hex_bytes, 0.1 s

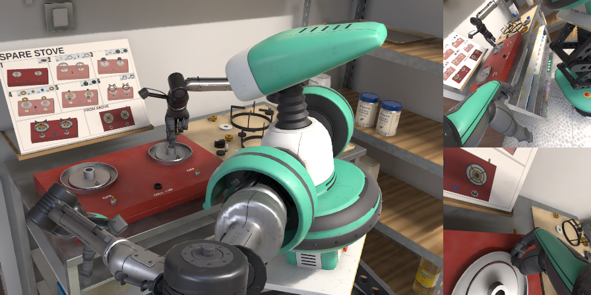R -129 651 1341, 3 98 -22, -10 22 97, 0, tips 15 41 123, 23 52 125, 6 52 124, -10 42 56, -22 41 51. L -213 612 700, -1 100 1, -20 0 -98, 90, tips 15 6 125, 21 -99 126, 4 -99 125, -12 -100 122, -28 -99 104. Base. Camera 729, 2 44 90, 100 -5 0

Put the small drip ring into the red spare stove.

800800800800800800FFF7F977982D81184681580983F81A800800800800800800800800800800800800103800800800800800800800800800800800800800800800800800800
